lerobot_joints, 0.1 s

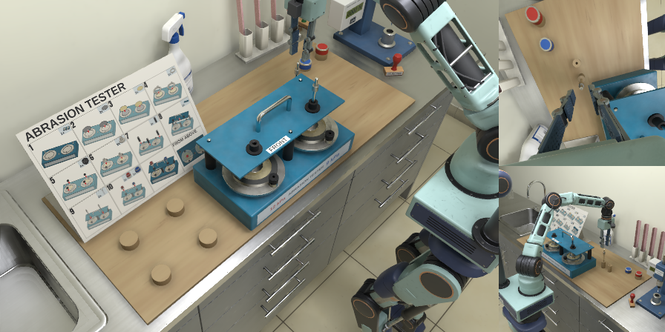R joints -31 43 -52 77 33 76 70, 595 8 203, -1 0 -100, -100 1 1, 34. Torso joints 426. Base. Camera -91 887 1002, 46 -46 -76, -70 -72 1
{"j1.pos": -31.3, "j2.pos": 42.5, "j3.pos": -51.5, "j4.pos": 77.1, "j5.pos": 33.0, "j6.pos": 76.1, "j7.pos": 70.0, "grip.pos": 25, "t1.pos": 425.8, "forward.pos": 0.0, "left.pos": 0.0, "turn_left.pos": 0.0}

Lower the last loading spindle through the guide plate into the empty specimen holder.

{"j1.pos": -31.8, "j2.pos": 43.8, "j3.pos": -52.3, "j4.pos": 78.0, "j5.pos": 34.5, "j6.pos": 75.0, "j7.pos": 69.0, "grip.pos": 24, "t1.pos": 425.0, "forward.pos": 0.0, "left.pos": 0.0, "turn_left.pos": 0.0}
